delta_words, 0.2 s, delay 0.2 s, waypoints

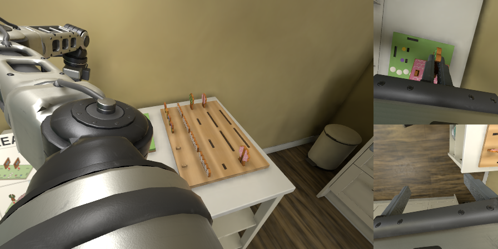R 305 172 113, 0 100 0, -44 0 90, 110. L -424 309 558, -36 93 -12, -29 1 96, 8. Base. Head 64 39. Camera 519, 0 63 78, 100 0 0

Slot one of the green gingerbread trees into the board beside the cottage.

R right 0 L left 25 down 64 away 12 cw 1 tipleft 1 close 8 B500500500
